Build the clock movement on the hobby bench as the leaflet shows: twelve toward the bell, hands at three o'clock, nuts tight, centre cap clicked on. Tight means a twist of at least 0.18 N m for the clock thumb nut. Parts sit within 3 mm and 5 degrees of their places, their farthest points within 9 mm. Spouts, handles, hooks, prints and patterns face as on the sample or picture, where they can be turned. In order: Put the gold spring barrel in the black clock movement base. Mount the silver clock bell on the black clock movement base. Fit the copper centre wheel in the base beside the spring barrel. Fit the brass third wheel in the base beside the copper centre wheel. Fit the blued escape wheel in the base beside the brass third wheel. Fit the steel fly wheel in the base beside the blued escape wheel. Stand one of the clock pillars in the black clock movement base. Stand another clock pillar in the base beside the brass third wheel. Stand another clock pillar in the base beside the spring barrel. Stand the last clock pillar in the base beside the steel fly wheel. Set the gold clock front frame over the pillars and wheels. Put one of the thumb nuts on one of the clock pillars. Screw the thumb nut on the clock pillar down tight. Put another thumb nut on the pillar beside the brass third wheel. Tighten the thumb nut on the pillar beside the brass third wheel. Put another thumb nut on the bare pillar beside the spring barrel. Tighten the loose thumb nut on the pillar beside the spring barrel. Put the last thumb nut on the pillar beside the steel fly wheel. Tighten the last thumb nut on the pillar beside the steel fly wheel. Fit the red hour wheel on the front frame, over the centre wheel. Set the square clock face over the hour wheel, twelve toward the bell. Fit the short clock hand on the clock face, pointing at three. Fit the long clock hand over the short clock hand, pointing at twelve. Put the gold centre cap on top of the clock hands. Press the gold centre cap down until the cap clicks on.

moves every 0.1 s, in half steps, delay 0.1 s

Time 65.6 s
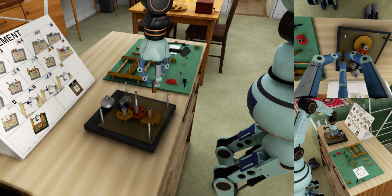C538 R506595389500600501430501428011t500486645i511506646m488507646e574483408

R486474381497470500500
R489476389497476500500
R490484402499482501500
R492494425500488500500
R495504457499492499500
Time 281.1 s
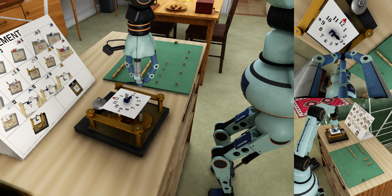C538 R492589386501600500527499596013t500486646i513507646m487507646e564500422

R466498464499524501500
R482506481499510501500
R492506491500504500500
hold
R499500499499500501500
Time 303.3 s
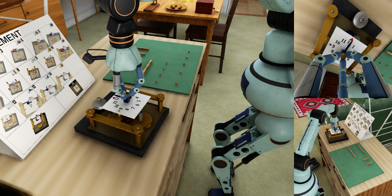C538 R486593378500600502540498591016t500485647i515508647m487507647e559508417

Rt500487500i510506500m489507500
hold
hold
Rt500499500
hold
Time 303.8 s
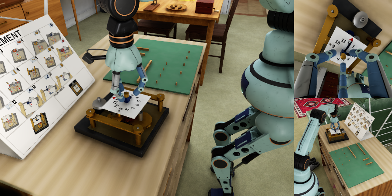C538 R486593378500600502540498591040t500472647i524514647m476514647e559508417

R500494500
R500482500
R501466499
R501450499
R500436500
R500426500
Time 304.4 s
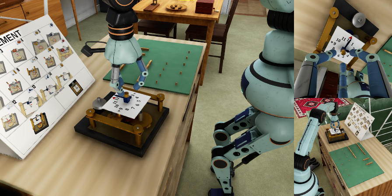C538 R486587377500600502540498591040t500472647i524514647m476514647e560506417

R500432500
R500446500
R500468500
hold
hold
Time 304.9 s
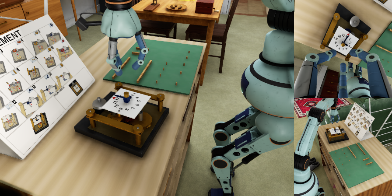C538 R486571378500600502540498591040t500472647i524514647m476514647e562504418

hold
R500500500
hold
hold
hold
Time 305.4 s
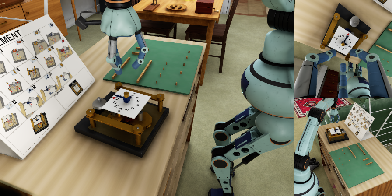C538 R486571378500600502540498591040t500472647i524514647m476514647e562504418

hold
hold
hold
hold
hold
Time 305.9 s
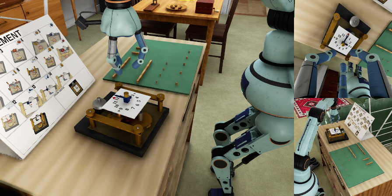C538 R486571378500600502540498591040t500472647i524514647m476514647e562504418

done
